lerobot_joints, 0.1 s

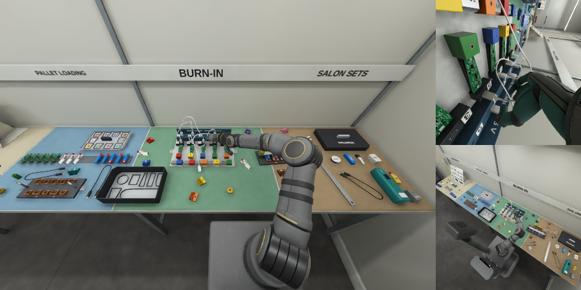R joints 28 60 51 94 -31 -7 -84, 639 179 78, 78 -3 -63, 8 100 5, 17, tips 14 19 90, 14 60 92, 5 37 64. Torso joints 548. Base. Head 0 48. Camera 19 159 699, 67 0 -74, 0 -100 0
{"j1.pos": 27.6, "j2.pos": 59.6, "j3.pos": 51.2, "j4.pos": 93.7, "j5.pos": -31.1, "j6.pos": -7.2, "j7.pos": -84.1, "grip.pos": 21, "thumb_x.pos": 13.5, "thumb_y.pos": 19.2, "thumb_z.pos": 90.2, "index_x.pos": 14.0, "index_y.pos": 60.1, "index_z.pos": 91.6, "middle_x.pos": 5.3, "middle_y.pos": 36.7, "middle_z.pos": 63.6, "t1.pos": 548.3, "forward.pos": 0.0, "left.pos": 0.0, "turn_left.pos": 0.0, "pan.pos": 0.0, "tilt.pos": 48.1}

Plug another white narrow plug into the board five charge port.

{"j1.pos": 31.3, "j2.pos": 53.2, "j3.pos": 56.0, "j4.pos": 96.7, "j5.pos": -28.9, "j6.pos": 0.6, "j7.pos": -81.0, "grip.pos": 21, "thumb_x.pos": 13.5, "thumb_y.pos": 18.9, "thumb_z.pos": 90.3, "index_x.pos": 14.1, "index_y.pos": 59.9, "index_z.pos": 91.5, "middle_x.pos": 5.1, "middle_y.pos": 36.8, "middle_z.pos": 63.1, "t1.pos": 548.4, "forward.pos": 0.0, "left.pos": 0.1, "turn_left.pos": 0.0, "pan.pos": 0.0, "tilt.pos": 48.1}
